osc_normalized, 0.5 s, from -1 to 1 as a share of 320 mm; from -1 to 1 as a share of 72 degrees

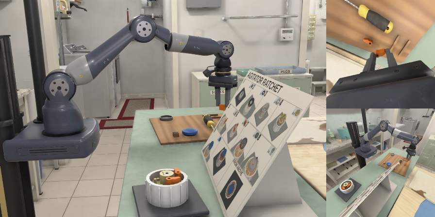R 689 117 963, 1 0 -100, -72 69 0, 31. Base. Camera 377 -1206 1269, 5 97 -23, 100 -6 -3

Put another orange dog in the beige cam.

[-0.167, -0.262, 0.142, 0.002, -0.001, 0.100, 0.63, 0.000, 0.000, 0.000]
